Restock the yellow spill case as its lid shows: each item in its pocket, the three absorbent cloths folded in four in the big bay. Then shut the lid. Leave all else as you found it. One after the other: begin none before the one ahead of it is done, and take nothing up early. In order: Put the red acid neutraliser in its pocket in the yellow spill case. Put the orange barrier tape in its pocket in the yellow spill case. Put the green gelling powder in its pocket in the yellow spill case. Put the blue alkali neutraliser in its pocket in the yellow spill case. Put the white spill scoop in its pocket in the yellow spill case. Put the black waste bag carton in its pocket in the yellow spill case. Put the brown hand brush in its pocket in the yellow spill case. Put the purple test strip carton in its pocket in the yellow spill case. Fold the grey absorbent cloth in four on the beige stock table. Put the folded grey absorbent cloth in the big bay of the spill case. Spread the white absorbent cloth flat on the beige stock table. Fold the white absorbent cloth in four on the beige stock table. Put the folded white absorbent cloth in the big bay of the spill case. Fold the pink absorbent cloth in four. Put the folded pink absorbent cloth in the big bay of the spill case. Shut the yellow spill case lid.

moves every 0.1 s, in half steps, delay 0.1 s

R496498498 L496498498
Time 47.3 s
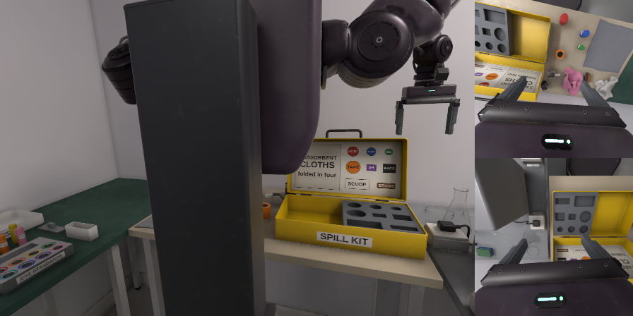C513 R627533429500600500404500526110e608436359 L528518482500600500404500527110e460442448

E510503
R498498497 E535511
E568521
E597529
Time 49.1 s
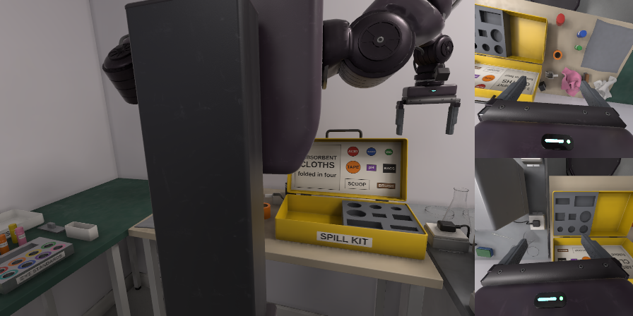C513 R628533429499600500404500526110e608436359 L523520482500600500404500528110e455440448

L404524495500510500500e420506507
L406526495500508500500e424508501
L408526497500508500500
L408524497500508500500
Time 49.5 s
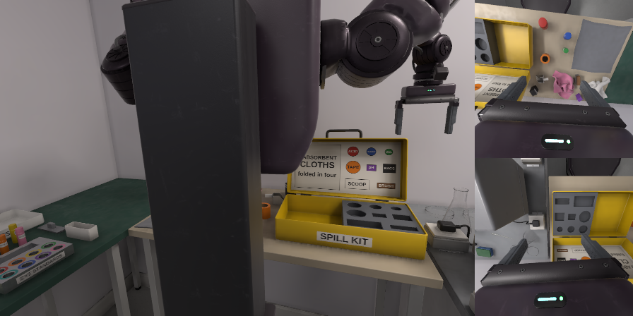C513 R627533429500600500404500526110e608436359 L502526482501600500406500534110e435441449

L408522495500508502500
L406524495500508502500e432512483
L406524497500508500500e432514479
L406524497500508500500e432524479
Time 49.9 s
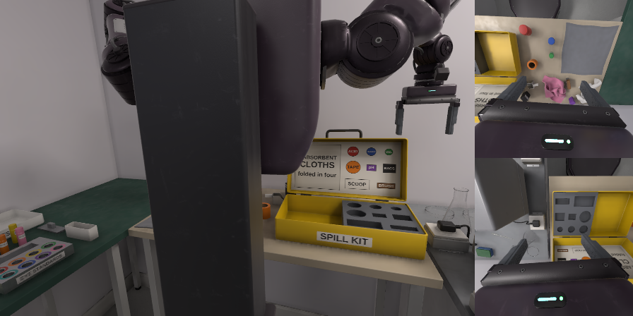C513 R627533429500600500404500526110e608436359 L482531481500600500408500540110e417444446

L406524497500510500500e432534479
L408524497500508500500
L416522497500508500500
L424520495500506502500
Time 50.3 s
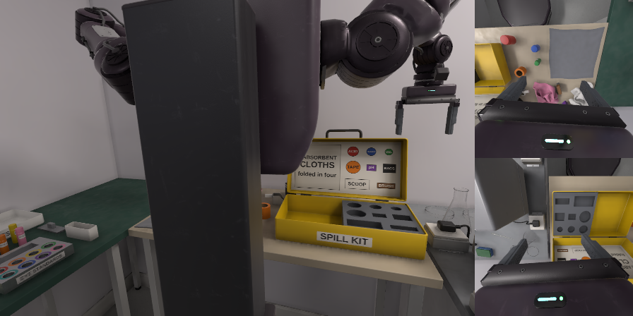C513 R627533429500600500404500526110e608436359 L462537481501600500411501546110e401451440

L440516497500504502500
L456512499500504502500
L476506498
L492500498
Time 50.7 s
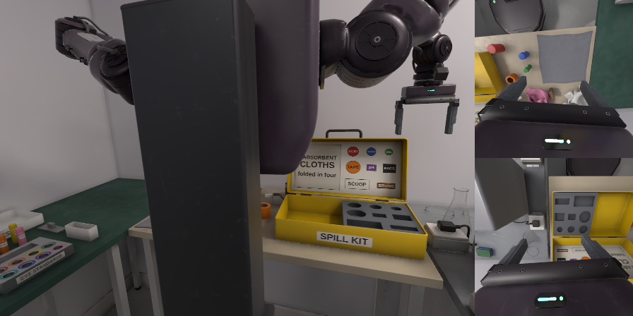C513 R627533429500600500404500526110e608436359 L448541480500600500414500550110e392457434

hold
hold
hold
hold
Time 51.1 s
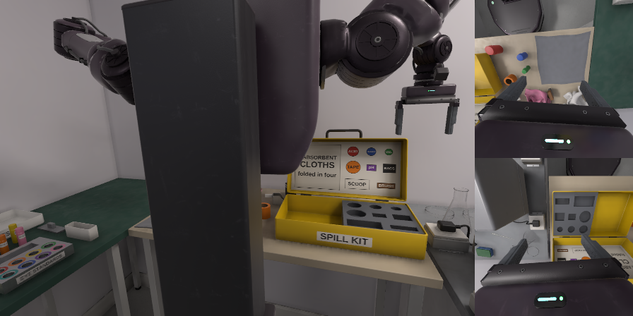C513 R627533429500600500404500526110e608436359 L447541481500600500414500550110e391457434

L498498496
L498496496
hold
hold
L498500498
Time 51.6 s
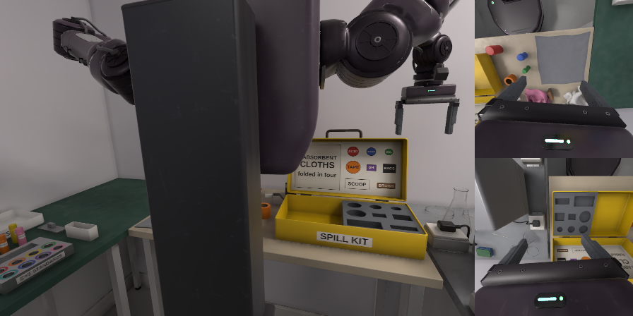C513 R627533429500600500404500526110e608436359 L447541480500600500414500550110e391457434

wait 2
R500500496502502500500
R504502494502504502500
R506506490502506504500
R506510486504508504500
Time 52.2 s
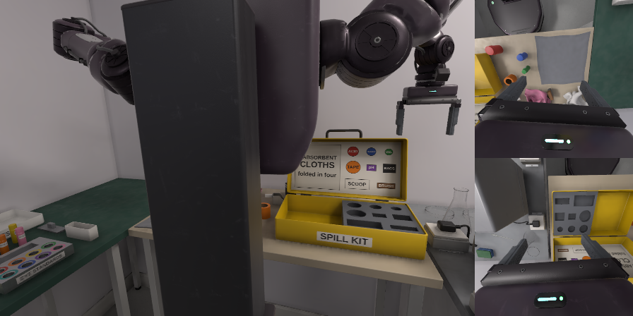C513 R628534428499600501404498528110e609437358 L447541480500600500414500550110e391457434

R508514484506510506500
R508518482508512510500
R506522482508512510500e524536472
R502528484508514512500e526542472
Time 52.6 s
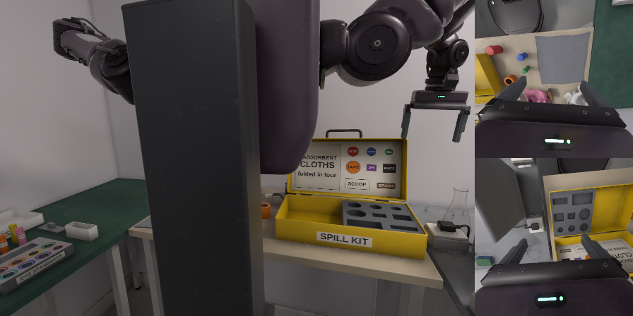C513 R630538425493600506407491536110e612441353 L447541480500600500414500550110e391457434

R496536484508516514500e526548472
R488542488508514516500e526554472
R478548492508512520500e528564474 Le504492500
R468552498508512522500e528572478
